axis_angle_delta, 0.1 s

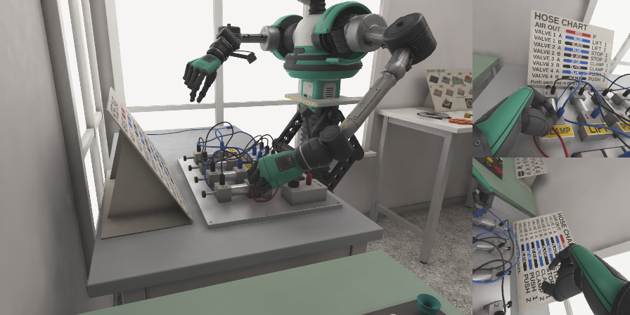R 525 218 236, 36 -5 -93, 60 77 19, 14, tips 15 26 125, 15 68 125, 6 43 74, -10 40 66, -22 39 59. L 425 467 60, 15 -72 -68, -98 -18 -3, 0, tips 17 -46 121, 19 -56 125, 6 -43 71, -10 -40 63, -21 -39 57. Base. Camera 698 1172 365, -28 -91 -31, -95 30 0

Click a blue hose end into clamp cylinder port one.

right position: 0.0 -0.1 0.0; rotation: 0.99 -0.11 -0.02 0.1; gripper: 1.4; thumb: 0.0 0.0 0.0; index: 0.0 0.0 0.0; middle: 0.0 0.0 0.0; ring: 0.0 0.0 0.0; little: 0.0 0.0 0.0
left position: -0.1 -0.7 -0.2; rotation: -0.07 0.27 -0.96 0.6; thumb: -0.1 0.0 0.1; index: -0.1 0.4 -0.2; middle: 0.0 -0.1 0.0; ring: 0.0 -0.1 0.1; little: 0.0 -0.1 0.1
base: 0.0 0.0 0.0
